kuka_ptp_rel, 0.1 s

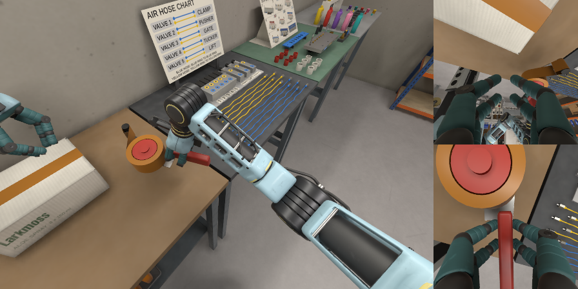R joints 51 -10 -48 78 31 -101 75, 495 111 130, 19 21 -96, 94 -32 11, 16, tips 18 -17 130, 19 15 130, -19 16 129, -19 -16 129. L joints 71 78 -56 84 -65 108 -2, 422 400 250, -13 -48 -87, 97 -26 0, 13, tips 18 15 131, 19 -15 131, -19 -15 131, -19 15 131. Torso joints 750. Base. Head 0 49. Camera 133 3 587, 66 0 -75, 0 -100 0

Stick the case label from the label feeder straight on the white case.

R: PTP_REL {A1 0.33, A2 -0.08, A3 -0.24, A4 -1.20, A5 0.80, A6 0.31, A7 0.80}
R: GRIP(0.7)
L: PTP_REL {A1 0.04, A2 0.03, A3 0.02, A4 0.05, A5 0.03, A6 0.04, A7 0.04}
L: GRIP(12.9)
